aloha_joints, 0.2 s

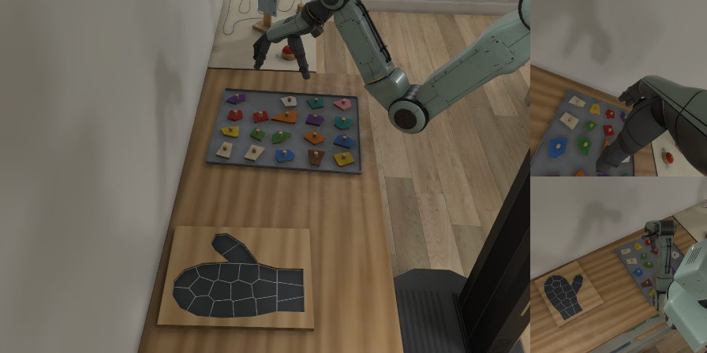R joints 30 26 116 6 -105 -7, 595 -251 262, 0 0 -100, 94 -33 0, 115, tips 19 -13 148, 27 125 149, 5 126 150, -16 126 145. Torso joints 732. Base. Camera 586 976 1046, 3 -72 -70, -100 -5 1
[0.524, 0.453, 2.020, 0.111, -1.833, -0.120, 1.00, 0.019, -0.013, 0.148, 0.027, 0.125, 0.149, 0.005, 0.126, 0.150, -0.016, 0.126, 0.145, 0.732, 0.000, 0.000, 0.000]

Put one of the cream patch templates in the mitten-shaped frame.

[0.524, 0.462, 2.027, 0.112, -1.847, -0.119, 1.00, 0.019, -0.013, 0.148, 0.027, 0.125, 0.149, 0.005, 0.126, 0.150, -0.016, 0.126, 0.145, 0.707, 0.000, 0.000, 0.000]
